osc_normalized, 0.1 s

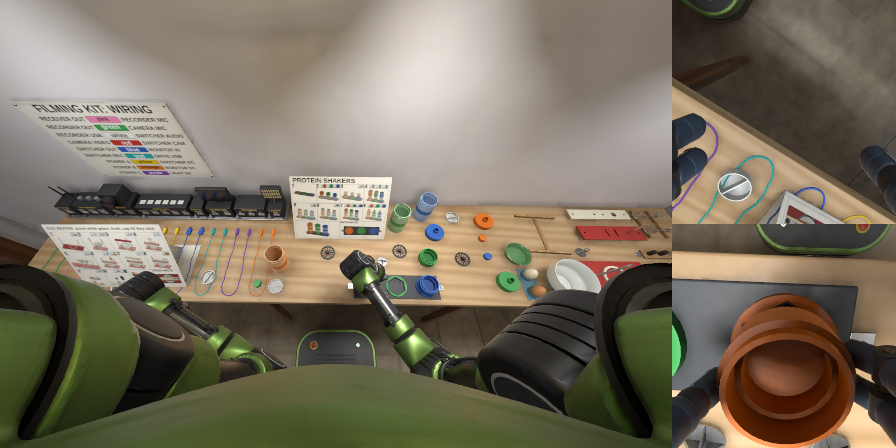R 351 -129 61, 1 0 -100, -12 99 0, 67, tips 0 -41 145, 12 43 147, -12 42 147. L 193 520 200, 0 0 -100, -48 88 0, 95, tips 0 57 145, 12 -56 146, -12 -56 146. Base. Camera 99 1 955, 51 0 -86, 0 -100 0

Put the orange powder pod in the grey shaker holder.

[0.000, 0.001, -0.022, 0.000, 0.000, 0.000, 0.17, 0.000, 0.000, 0.000, 0.000, 0.000, 0.000, 0.000, 0.000, 0.000, 0.000, 0.000, 0.000, 0.000, 0.000, 0.000, -0.52, 0.000, 0.000, 0.000, 0.000, 0.000, 0.000, 0.000, 0.000, 0.000, 0.000, 0.000, 0.000]
